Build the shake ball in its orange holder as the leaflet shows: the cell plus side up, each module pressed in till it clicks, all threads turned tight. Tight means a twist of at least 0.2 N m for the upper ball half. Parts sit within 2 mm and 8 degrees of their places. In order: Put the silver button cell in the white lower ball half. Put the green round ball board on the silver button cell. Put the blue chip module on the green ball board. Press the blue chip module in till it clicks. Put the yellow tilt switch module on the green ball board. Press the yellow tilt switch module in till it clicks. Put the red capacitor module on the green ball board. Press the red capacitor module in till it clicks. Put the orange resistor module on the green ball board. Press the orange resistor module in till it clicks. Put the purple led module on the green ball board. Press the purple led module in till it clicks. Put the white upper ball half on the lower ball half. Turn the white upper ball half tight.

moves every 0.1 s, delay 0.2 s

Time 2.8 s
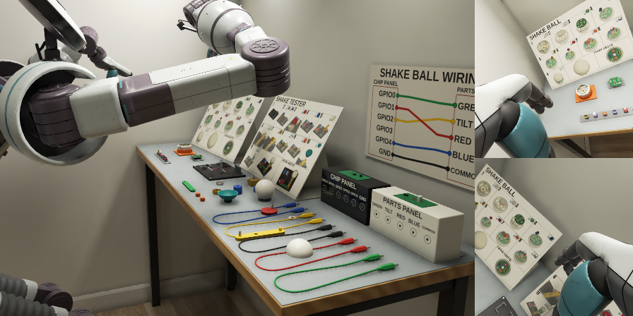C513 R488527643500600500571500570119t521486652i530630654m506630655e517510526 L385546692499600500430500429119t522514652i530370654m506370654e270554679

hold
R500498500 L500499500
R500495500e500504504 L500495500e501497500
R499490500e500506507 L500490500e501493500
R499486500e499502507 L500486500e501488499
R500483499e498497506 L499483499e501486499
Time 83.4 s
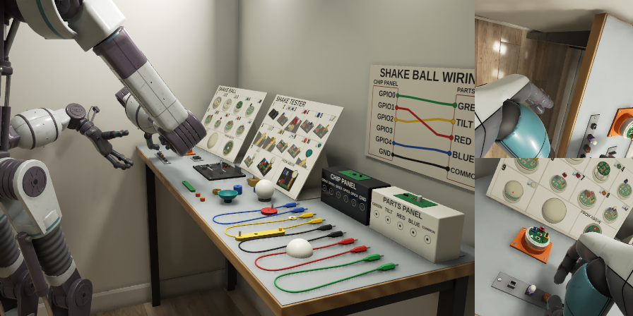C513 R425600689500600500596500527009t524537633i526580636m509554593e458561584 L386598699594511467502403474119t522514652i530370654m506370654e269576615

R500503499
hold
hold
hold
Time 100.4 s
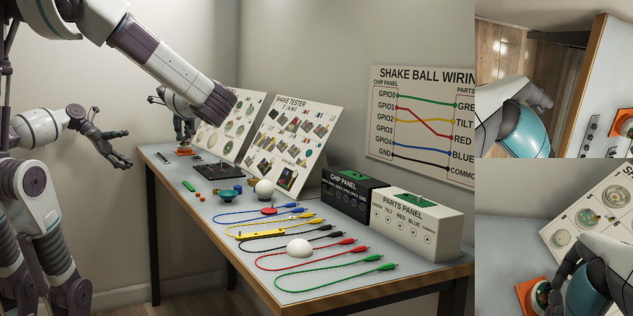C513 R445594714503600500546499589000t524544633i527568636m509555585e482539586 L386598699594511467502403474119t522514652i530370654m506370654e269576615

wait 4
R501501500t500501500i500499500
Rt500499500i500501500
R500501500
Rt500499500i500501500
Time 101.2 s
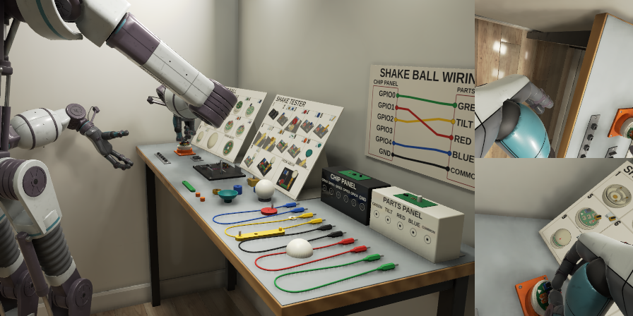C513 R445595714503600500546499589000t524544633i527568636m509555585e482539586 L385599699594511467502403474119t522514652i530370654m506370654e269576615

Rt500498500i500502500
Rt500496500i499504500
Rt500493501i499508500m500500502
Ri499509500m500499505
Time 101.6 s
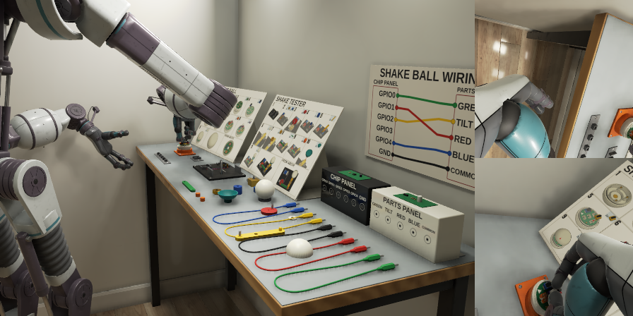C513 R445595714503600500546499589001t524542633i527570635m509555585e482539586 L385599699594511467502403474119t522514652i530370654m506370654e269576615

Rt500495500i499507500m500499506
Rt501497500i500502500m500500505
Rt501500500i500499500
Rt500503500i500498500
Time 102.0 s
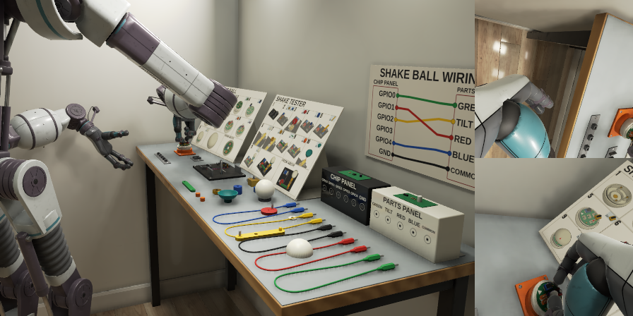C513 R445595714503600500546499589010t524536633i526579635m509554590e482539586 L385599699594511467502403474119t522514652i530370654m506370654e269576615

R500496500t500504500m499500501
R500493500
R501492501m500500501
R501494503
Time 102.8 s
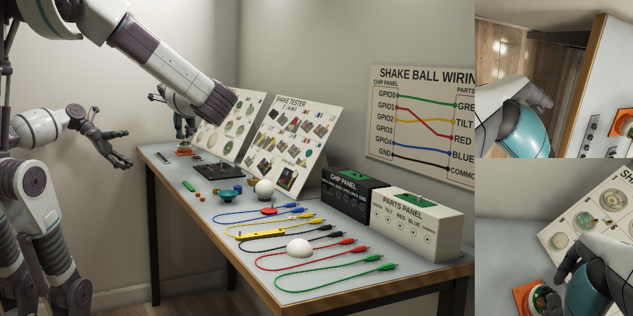C513 R446592716502600500545499589006t524539633i526577635m509554593e482538587 L385599699594511467502403474119t522514652i530370654m506370654e269576615

R501504503
R501506500
R499508498
R499508498
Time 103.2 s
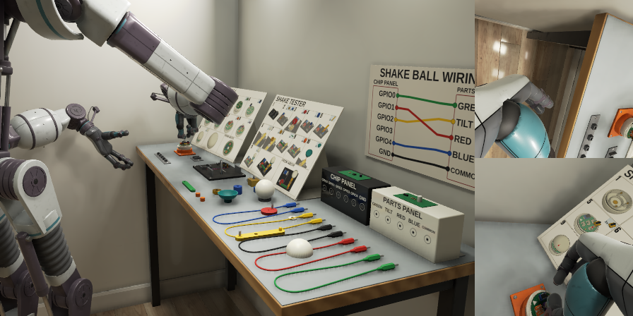C513 R447593718501600500544500590006t524539633i526577635m509554593e482537588 L385598699594511467502403474119t522514652i530370654m506370654e269576615

R500510498
R500512498
Rt500497503
R501510500t500496504
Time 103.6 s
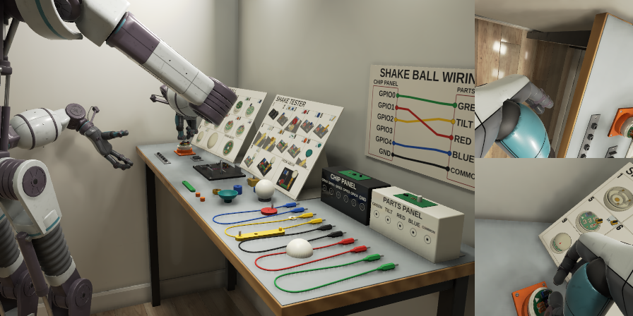C513 R446594718500600500544500590003t524542630i526577635m509554593e482538588 L385598698594511467502403474119t522514652i530370654m506370654e269576614

Rt500495506
R500509500t500494507
R501505500
R502500502t500493507
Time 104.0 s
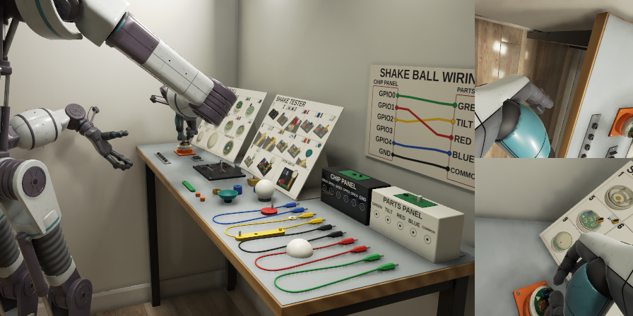C513 R446595717500600500544500590003t524542630i526577635m509554593e482538588 L385599698594511467502403474119t522514652i530370654m506370654e269576614

R502496503t500492507
R501492502t500493505
R501488500
R500484500t500500499
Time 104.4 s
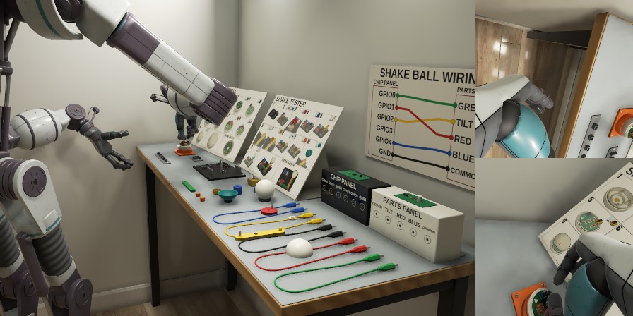C513 R447592718500600499544500590009t524536637i526577635m509554593e482538588 L386599699594511467502403474119t522514652i530370654m506370654e269576615

R500483500t500504497
R500485500t500504496e505492502
R500491500t500503497
hold
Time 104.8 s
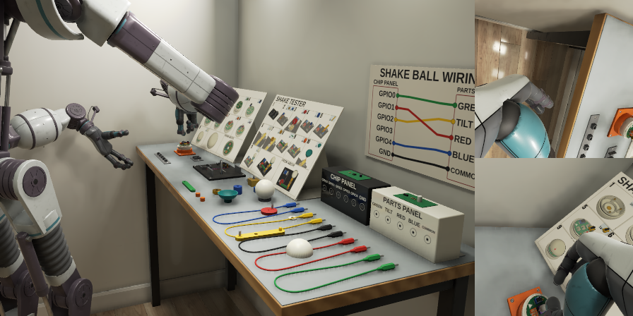C513 R447585718501600500544500590007t524538635i526577635m509554593e484535589 L385598699594511467502403474119t522514652i530370654m506370654e269576615

hold
hold
hold
Rt500497504i500502503m499500504
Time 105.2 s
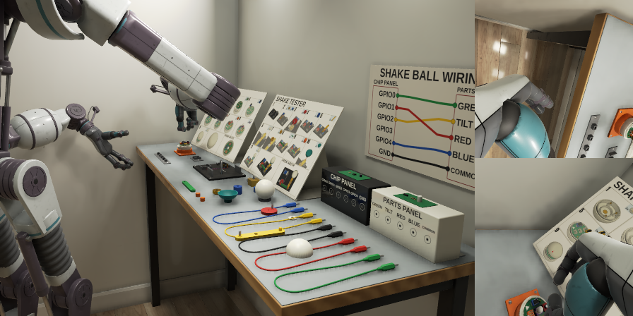C513 R447584718501600500544500590006t524539633i526577635m509554593e484535589 L386598699594511467502403474119t522514652i530370654m506370654e269576615

Rt500484515i497519516m499501520
Rt501465520i502538520m498524548
R500500500t500460514i508545511m498561554
Rt499470505m502571536
Rt497482499m503550511
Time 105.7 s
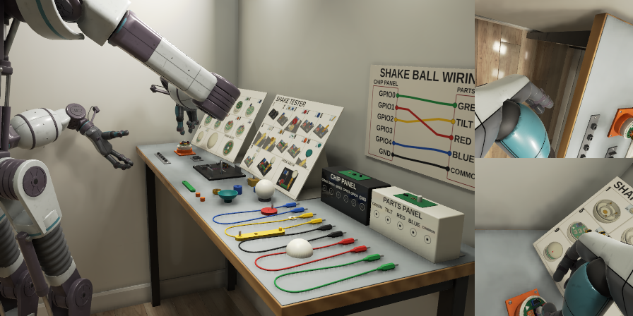C513 R447584718501600500544500590071t525506654i528616656m506579643e484535589 L386598699594511467502403474119t522514652i530370654m506370654e269576615

Rt497490498i502504499m502522500
hold
hold
R501497492500498500500t500502501i500495501m500498500
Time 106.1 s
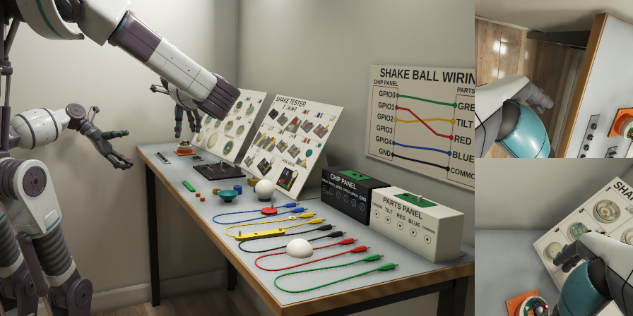C513 R447584718501600500544500590119t521487652i533629654m509630655e484535589 L386598699594511467502403474119t522514652i530370654m506370654e269576615

R503493483500497500500t500506501i500491501m500494500
R507493471500495500500t500509501i500489501m500491500
R509495461500493501500t500511501i500490500m500490500
R512498451500491501500t500510500i500490500m500490500
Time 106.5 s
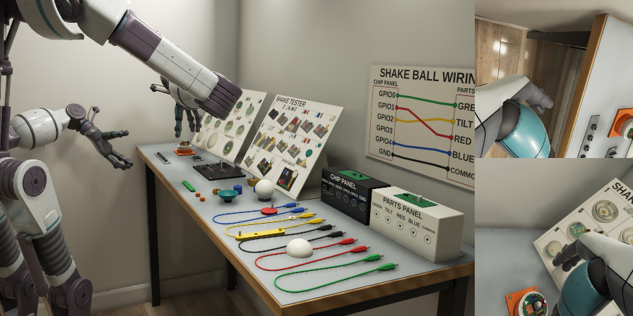C513 R448582713501600500541499591113t521490653i533622655m509626655e488532583 L385598699594511467502403474119t522514652i530370654m506370654e269576615

R513500444500489501500i500490500m500490500e531471445
R514501439499488500500t500502498i500495500m500489500e531463442
R515501438499488501500t500501498i500496500m500495500e528457442
R515501438499488501500t500503500m500495500e525450443
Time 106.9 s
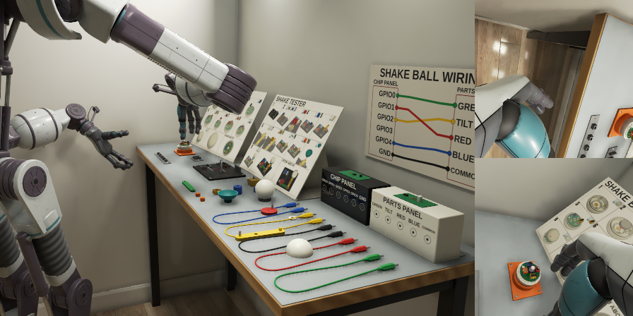C513 R453581691501600501527499596087t521503654i533609655m509613654e501521559 L386599699594511467502403474119t522514652i530370654m506370654e269576615

R516501438499488501500t500505500e522443446
R517500439499488501500t500505500e518436450
R517501439499488501500t500505500
R517500439499489501500i500498500m500498500
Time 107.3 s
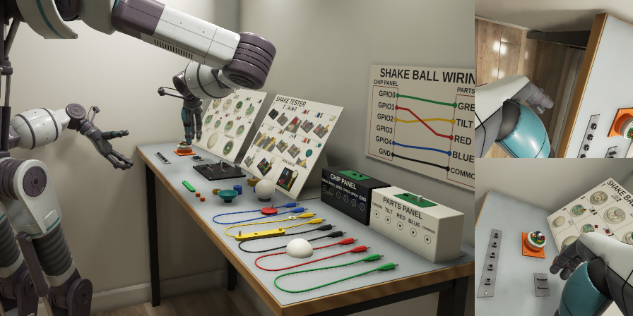C513 R460582661501600501507499600079t522507653i533606655m509606655e510497536 L385599699594511467502403474119t522514652i530370654m506370654e269576615

R518502439499489501500t500501500i501500500m501500500
R519501440499488501500i500501500m500501500
R519500439499488501500i500501500m500501500
R519501439499488501500
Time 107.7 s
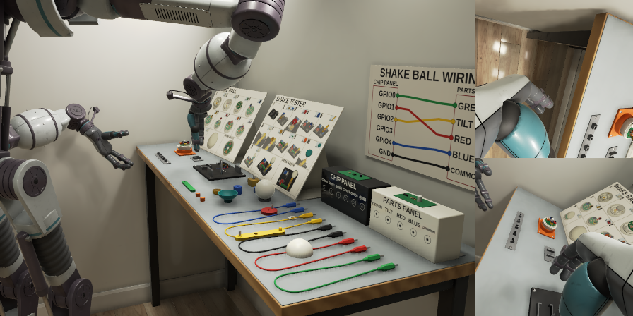C513 R467582638501600501491499600076t522509653i534606655m509606655e512465522 L385599699594511467502403474119t522514652i530370654m506370654e269576615

R520501439499488501500
R521501440499488501500
R521501439499488501500
R522501439499489501500
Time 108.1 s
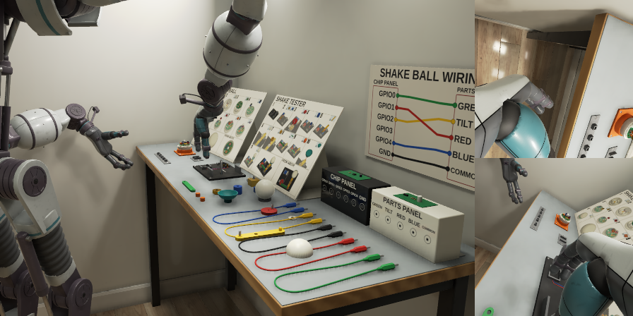C513 R476582609501600501471499596076t522509653i534606655m509606655e508441514 L385599699594511467502403474119t522514652i530370654m506370654e269576615

R522501439499489501500
R523501439499488500500
R523501440499488500500
R523501440499488500500
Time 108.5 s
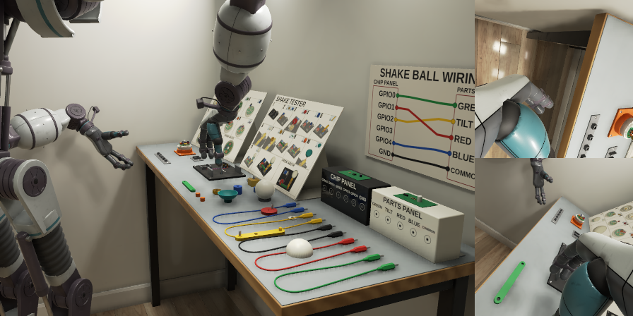C513 R485582582500600501454499589076t522509653i534606655m509606655e502428507 L385598699594511467502403474119t522514652i530370654m506370654e269576615

R524502440498488501500
R524502441498488501500
R525501441499488500500
R525501441499488500500
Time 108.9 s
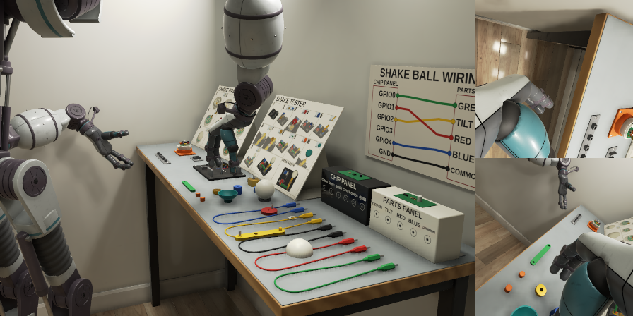C513 R494582556500600501439499579076t522509653i534606655m509606655e499422505 L385599699594511467502403474119t522514652i530370654m506370654e269576615

R525501441499488500500
R526502441499488500500
R527502442499488500500
R527502442499488499500
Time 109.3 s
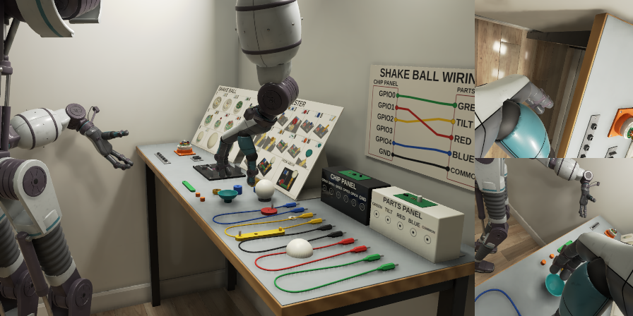C513 R505581531499600501426499567076t522509653i534606655m509606655e498421504 L385598699594511467502403474119t522514652i530370654m506370654e269576615

R527501442499488499500
R527501442499488500500
R527502442498488500500
R528502444498488499500
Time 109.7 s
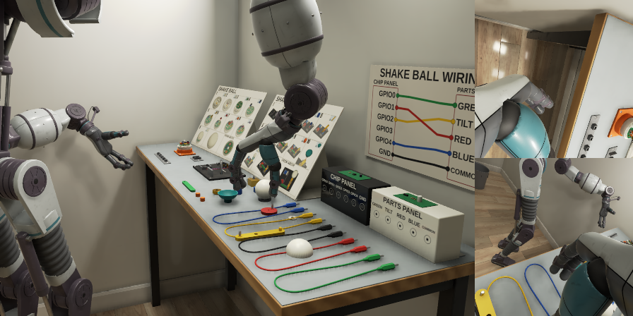C513 R515581509500600502416499554077t522509653i534606655m509606655e500425503 L385598699594511467502403474119t522514652i530370654m506370654e269576615

R528503446499488499500
R524509452499490500500
R520516460499492499500
R514523472499494499500
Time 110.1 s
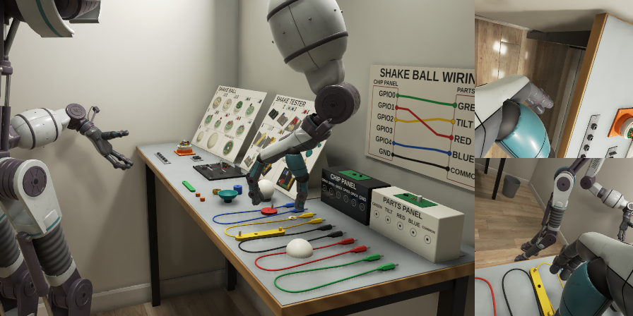C513 R526582485499600501408499539077t522509653i534606655m509606655e503435504 L385598699594511467502403474119t522514652i530370654m506370654e269576615

R509526483499496499500
R505524492
R503518497
R501511499
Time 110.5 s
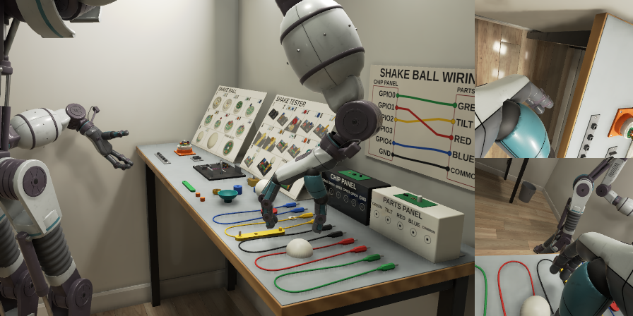C513 R532592474499600501405499531077t522509653i534606655m509606655e507449506 L386599699594511467502403474119t522514652i530370654m506370654e269576615

R500505500
R499502500
hold
R500501500
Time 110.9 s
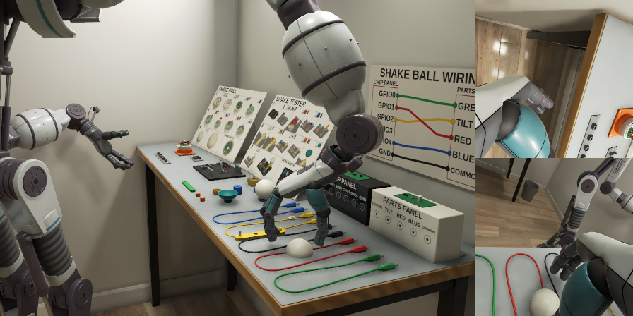C513 R532596474500600501405500531077t522509653i534606655m509606655e507451507 L385598699594511467502403474119t522514652i530370654m506370654e269576615

hold
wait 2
R503505501499489500500t500504500i500497500m500496500
R505509501499478500500t500507500i500493500m500493500
R505511502500474500500t500510500i500490500m500490500
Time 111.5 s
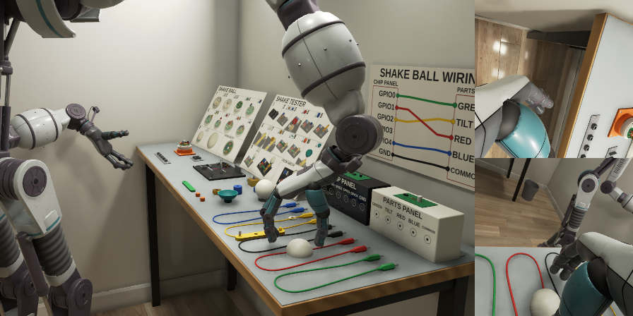C513 R532596473500600500404500529076t522509653i534606655m509606655e508452507 L386598699594511467502403474119t522514652i530370654m506370654e269576615

R504509502500475500500t500511500i500489500m500490500
R502507501499481499500t500510500i500489500m500489500
R501505500499488499500t500509500i500489500m500489500
Rt500504500i500495500m500495500
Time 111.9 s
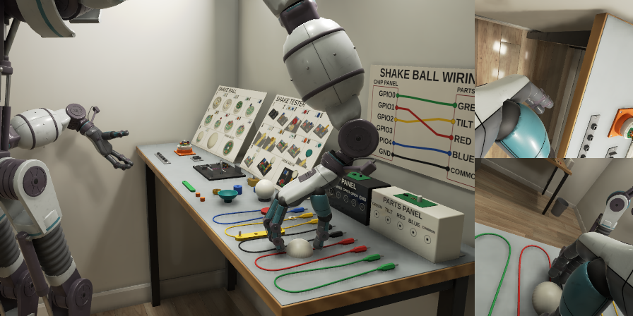C513 R534601474500600500400500493053t522521653i534594655m509594655e508452509 L386599699594511467502403474119t522514652i530370654m506370654e269576615

Rt500502499i500499499m500500499
Rt500507499i499498499m500499499
Rt500511498i499496499m500496498
hold
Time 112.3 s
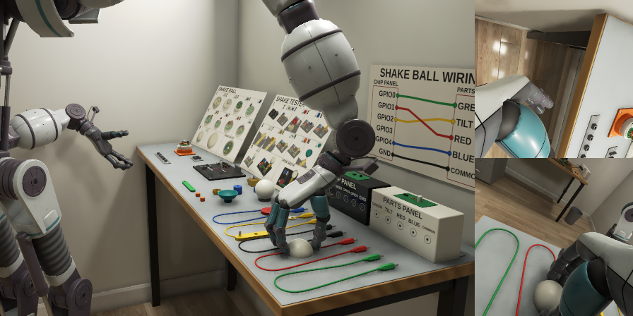C513 R534601474500600500401500486048t522522653i534590655m509591655e508452509 L385599699594511467502403474119t522514652i530370654m506370654e269576615

Rt500512498i500493499m500493498
Rm500494499
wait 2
R500500500
R500498500
R500492500
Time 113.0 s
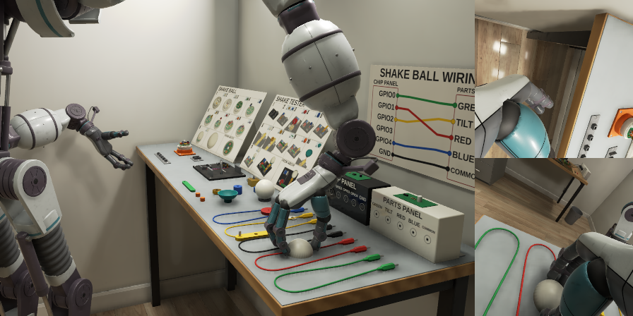C513 R534601474500600500401500486046t522524653i534590654m509590654e508452509 L385599699594511467502403474119t522514652i530370654m506370654e269576615

R500483500
R498472503e492473490
R494465509
R488462522500504500500
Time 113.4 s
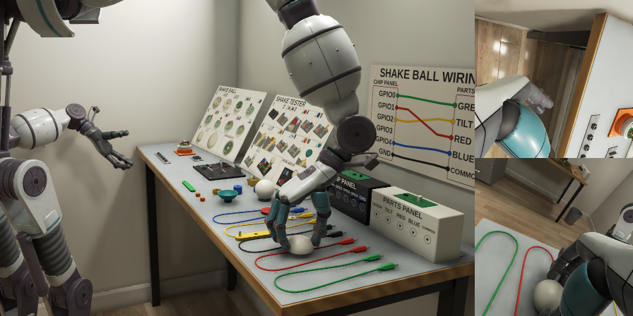C513 R534596474500600499401500486046t521524653i534590654m509590654e506445507 L386599699594511467502403474119t522514652i530370654m506370654e269576615

R482465536500509501500
R477477547501514501500
R475490553501517501500
R474498555501519501500
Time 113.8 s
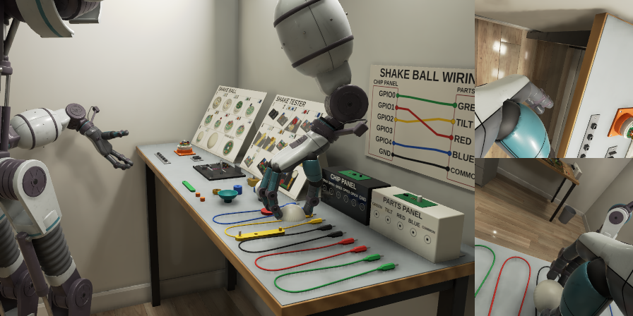C513 R528581486501600499400501495046t521524653i534590654m509590654e501428505 L385598699594511467502403474119t522514652i530370654m506370654e269576615

R474500555501520501500t502511498
R473500555501521501500
R473500555501522501500
R475500555501522501500e496495495
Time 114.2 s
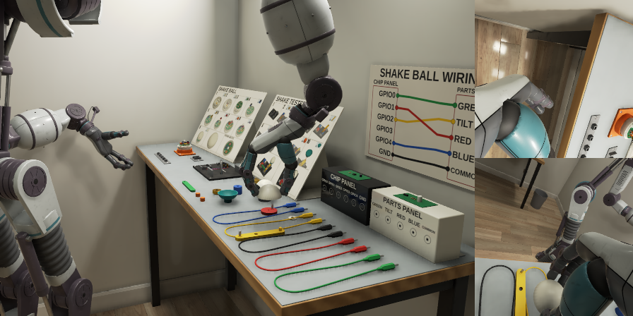C513 R517579510501600499403501523046t521524653i534590654m509590654e499422505 L386599699594511467502403474119t522514652i530370654m506370654e269576615

R476500555501522501500
R475500555502522501500
R475500555502523500500
R476500556501523500500
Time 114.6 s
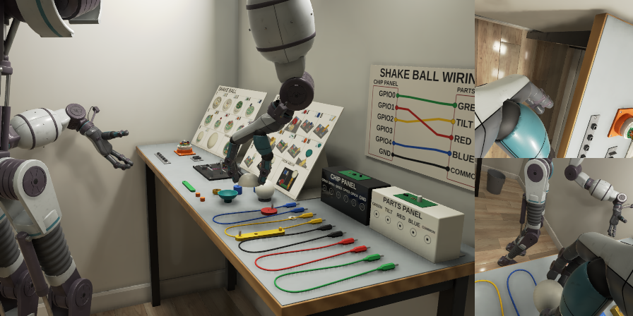C513 R506579534500600498416501554046t522524653i534590654m509590654e498420505 L385598699594511467502403474119t522514652i530370654m506370654e269576615

R476500556501522500500
R477500556501521500500
R477500557501520500500
R477500557501519500500
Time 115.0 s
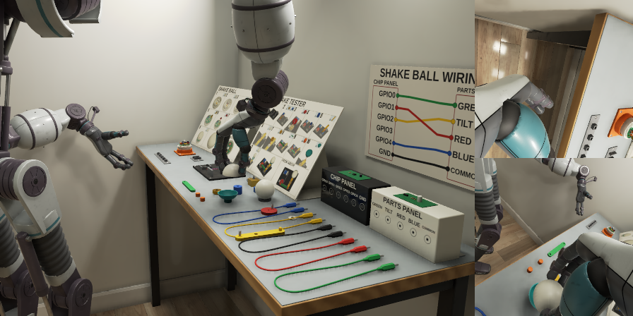C513 R494579561500600498441502581046t522524653i534590654m509590654e498420505 L385599699594511467502403474119t522514652i530370654m506370654e269576615

R477500557502519500500
R477500558502518500500
R477500559501516500500
R478500559501515500500
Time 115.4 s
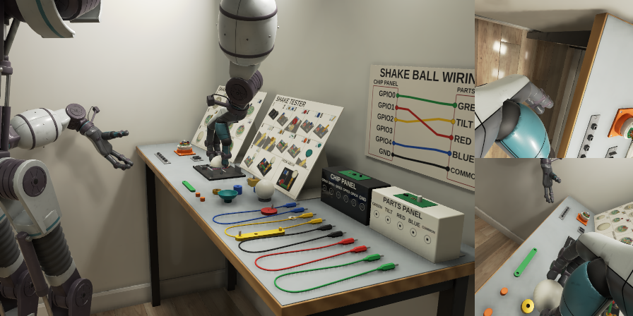C513 R484579586500600499466501594046t522524653i534590654m509590654e501428505 L386598699594511467502403474119t522514652i530370654m506370654e269576615

R479500560501515500500
R479500561501513499500
R478499562501510499500
R479499562501502500500
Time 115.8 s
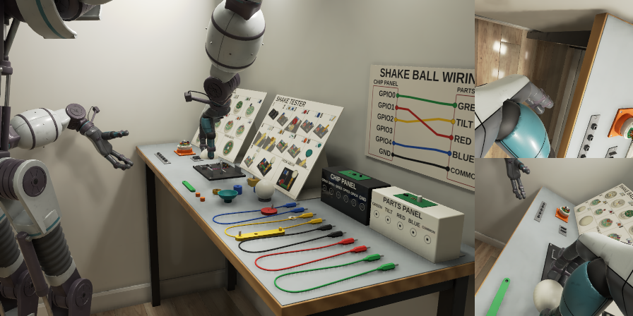C513 R476579609500600499485501599046t522524653i534590654m509590654e508445510 L386599699594511467502403474119t522514652i530370654m506370654e269576615

R481500560501493500500
R485501549501486499500
R488500537501481500500
R490499531501479500500
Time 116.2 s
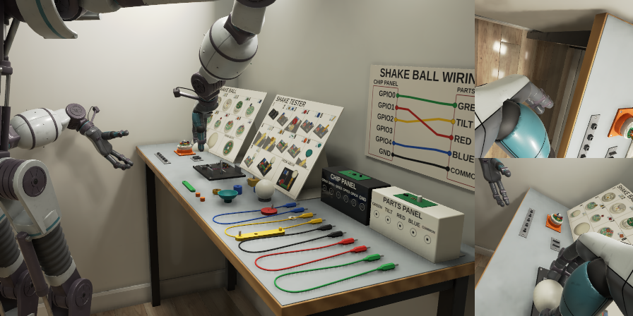C513 R467579634500600499483501598046t522524653i534590654m509590654e512466522 L385599699594511467502403474119t522514652i530370654m506370654e269576615

R491499529501478500500
R492500527501477500500
R492500526500476500500
R492500526500473500500
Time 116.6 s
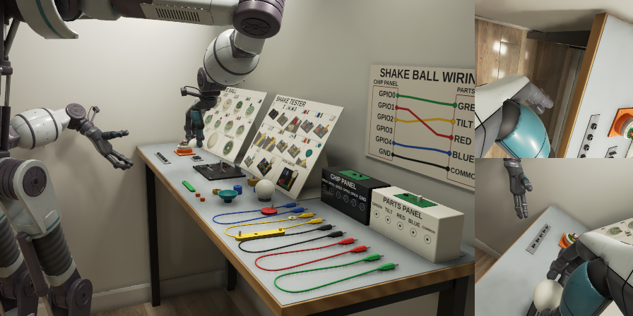C513 R463579648500600499452501588046t522524653i534590654m509590654e513481530 L386598699594511467502403474119t522514652i530370654m506370654e269576615

R491500529500468500500
R491500531500464500500
R490500534500460500500
R490500536500456500500e483539569
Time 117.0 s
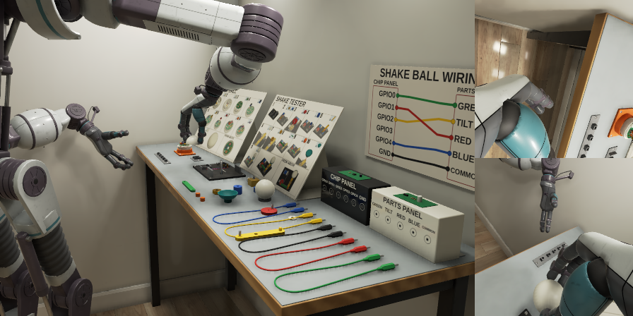C513 R459579660500600500419500559046t522524653i534590654m509590654e511498546 L386598699594511467502403474119t522514652i530370654m506370654e269576615

R490501536499455499500e479531576
R490500536499455499500e474524579
R490500536499455498500e470516579
R490501536499455498500e467508578
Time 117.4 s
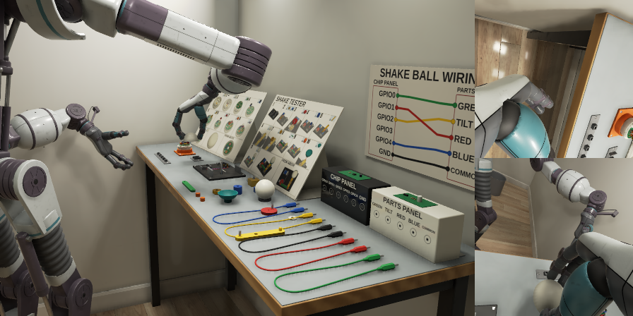C513 R455579675499600501400499496046t522524653i534590654m509590654e502512577 L386599699594511467502403474119t522514652i530370654m506370654e269576615

R490501537499455498500e464501576
R490501538500456497500e461496572
R489500540500458497500e461486568
R489501539500460497500e464471565
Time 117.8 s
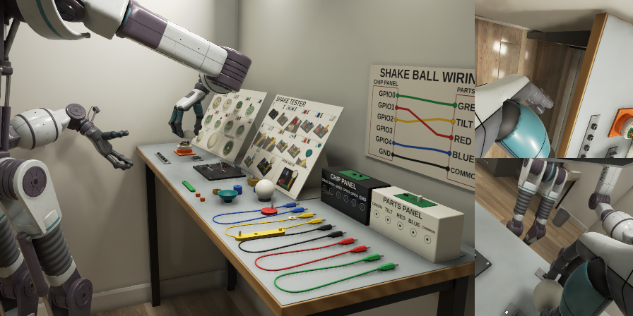C513 R450579691497600501425498434046t522524653i534590654m509590654e487514609 L386599699594511467502403474119t522514652i530370654m506370654e269576615

R491504537500465497500e467466557
R493507534501472497500e467469547
R495516526501482497500t502511499i498493499e471479536
R498520519501491497500e476490525
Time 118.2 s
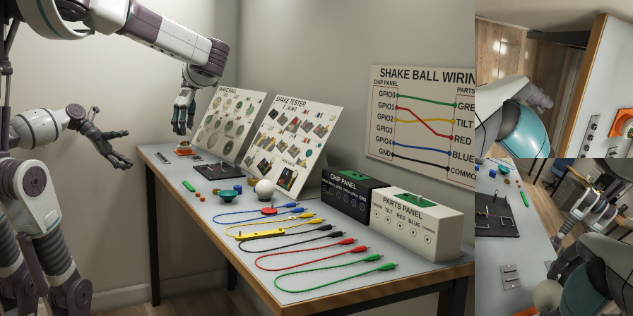C513 R445581709497600499477499403046t522524653i534590654m509590654e472502633 L385599699594511467502403474119t522514652i530370654m506370654e269576615

R500522510
R501517503501499499500
R502510500
R501506499
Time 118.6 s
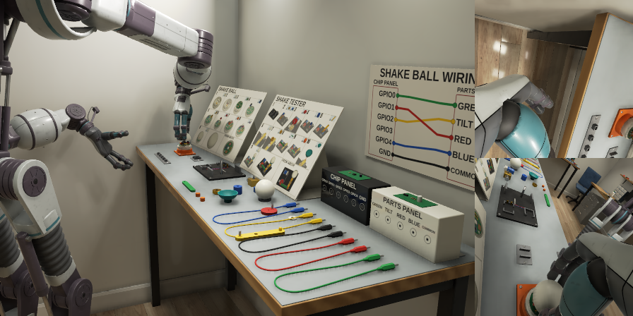C513 R444589715499600500485499401046t523523653i533590655m509589654e464501640 L386599699594511467502403474119t522514652i530370654m506370654e269576615

hold
R500502500
hold
Rt500512498
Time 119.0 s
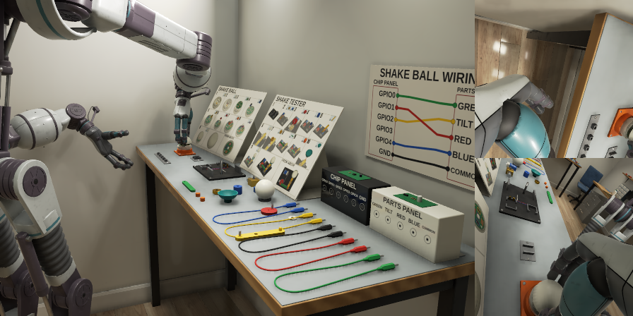C513 R444590715499600500485500401046t523523653i533590655m509589654e463502640 L385598699594511467502403474119t522514652i530370654m506370654e269576615

hold
hold
R500500499500500499500
R499502499
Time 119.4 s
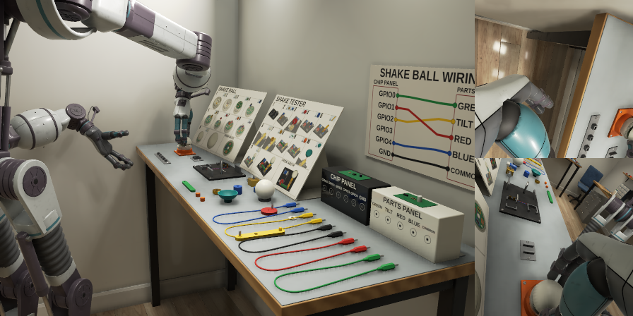C513 R444591715499600500485500401046t522523653i533590655m509589654e463502640 L386599699594511467502403474119t522514652i530370654m506370654e269576615

R499503499
R500504499
R500503500
R500503500
